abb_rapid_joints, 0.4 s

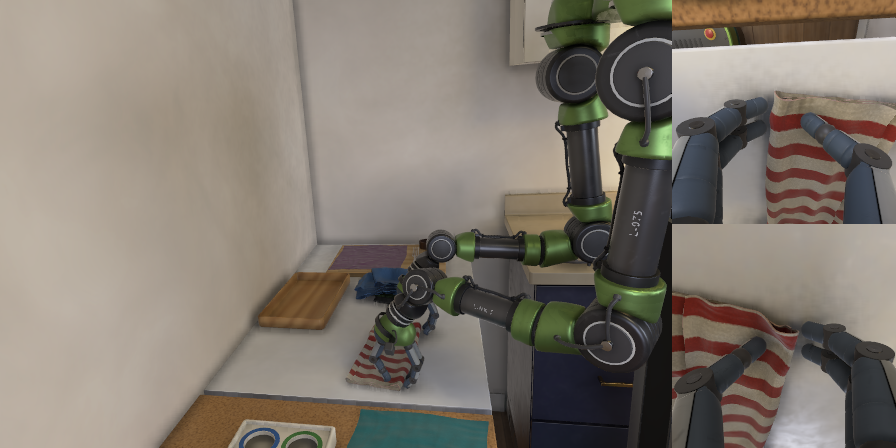R joints -1 -15 110 7 -55 168, 430 -204 21, 0 0 -100, -98 -18 1, 32, tips 0 -25 145, 12 24 146, -12 24 147. L joints -32 -3 98 -17 -58 -153, 462 19 21, 0 0 -100, 99 -15 0, 30, tips 0 24 145, 12 -23 147, -12 -23 146. Torso joints 687. Base. Camera 355 928 644, 22 -94 -27, -97 -21 -9
T_ROB_R: MoveAbsJ [-1.0,-15.5,109.6,7.1,-54.9,168.5], vmax, fine, tool0;
T_ROB_R: g_MoveTo 32.0;
T_ROB_R: Set_thumb [0.0,-25.3,145.4];
T_ROB_R: Set_index [11.5,24.1,146.4];
T_ROB_R: Set_middle [-11.5,23.6,146.9];
T_ROB_L: MoveAbsJ [-31.5,-2.7,97.6,-16.8,-58.2,-153.0], vmax, fine, tool0;
T_ROB_L: g_MoveTo 30.4;
T_ROB_L: Set_thumb [0.0,24.4,145.5];
T_ROB_L: Set_index [11.5,-23.1,147.1];
T_ROB_L: Set_middle [-11.5,-23.1,146.5];
Set_torso [687.4];
Set_base [0.0,0.0,0.0];

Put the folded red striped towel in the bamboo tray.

T_ROB_R: MoveAbsJ [-1.0,-15.2,108.6,7.3,-54.1,168.3], vmax, fine, tool0;
T_ROB_R: g_MoveTo 25.4;
T_ROB_R: Set_thumb [0.0,-20.9,145.1];
T_ROB_R: Set_index [11.5,19.1,146.4];
T_ROB_R: Set_middle [-11.5,17.6,145.9];
T_ROB_L: MoveAbsJ [-31.3,-2.4,96.5,-16.9,-57.4,-153.0], vmax, fine, tool0;
T_ROB_L: g_MoveTo 23.2;
T_ROB_L: Set_thumb [0.0,19.2,145.3];
T_ROB_L: Set_index [11.5,-17.1,146.1];
T_ROB_L: Set_middle [-11.5,-18.1,146.5];
Set_base [-0.1,0.0,0.0];
